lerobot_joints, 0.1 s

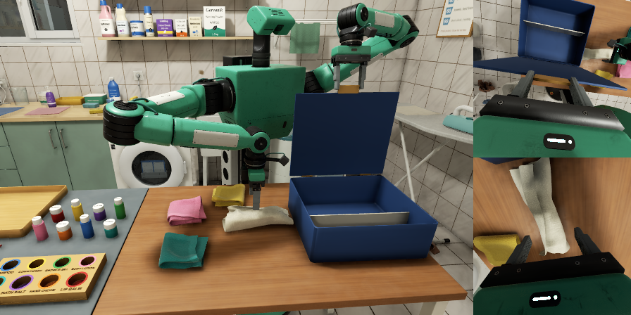R joints 92 56 -108 136 -101 78 14, 385 -218 905, -1 0 -100, 92 -39 -1, 84. L joints 137 42 -95 122 -58 86 56, 411 118 1253, 21 -10 -97, -41 -91 0, 70. Torso joints 632. Base. Camera 1072 -630 1391, -82 42 -39, 45 89 0
{"right_j1.pos": 92.1, "right_j2.pos": 55.9, "right_j3.pos": -107.8, "right_j4.pos": 136.3, "right_j5.pos": -100.7, "right_j6.pos": 78.4, "right_j7.pos": 14.4, "right_grip.pos": 77, "left_j1.pos": 136.8, "left_j2.pos": 41.5, "left_j3.pos": -95.2, "left_j4.pos": 122.0, "left_j5.pos": -58.1, "left_j6.pos": 86.1, "left_j7.pos": 56.1, "left_grip.pos": 63, "t1.pos": 631.6, "forward.pos": 0.0, "left.pos": 0.0, "turn_left.pos": 0.0}

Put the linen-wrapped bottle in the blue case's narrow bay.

{"right_j1.pos": 91.7, "right_j2.pos": 55.8, "right_j3.pos": -107.9, "right_j4.pos": 136.2, "right_j5.pos": -101.1, "right_j6.pos": 78.2, "right_j7.pos": 13.9, "right_grip.pos": 77, "left_j1.pos": 136.6, "left_j2.pos": 41.8, "left_j3.pos": -95.2, "left_j4.pos": 121.9, "left_j5.pos": -57.9, "left_j6.pos": 85.9, "left_j7.pos": 56.2, "left_grip.pos": 59, "t1.pos": 631.3, "forward.pos": -0.1, "left.pos": 0.1, "turn_left.pos": 0.0}
